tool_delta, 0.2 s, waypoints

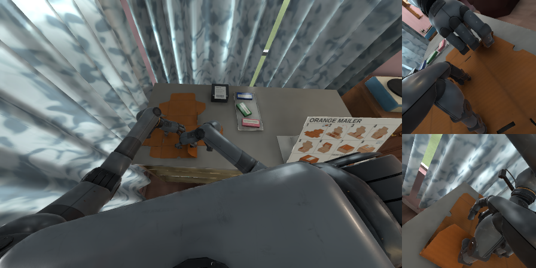R -87 709 299, -18 98 0, -98 -18 -2, 26, tips 17 17 107, 27 75 109, 6 44 76, -13 40 67. L -162 733 388, 3 100 9, -100 3 -1, 94, tips 16 10 123, 28 -100 126, 6 -101 124, -18 -102 121. Base. Head -14 62. Camera 1529, 0 88 47, 100 0 0

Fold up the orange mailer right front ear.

R498478483500501500499t500501500i500500500m500501500r500500499 L503503515501501500485t500493502i500501500m500502500r500500500 B500500500
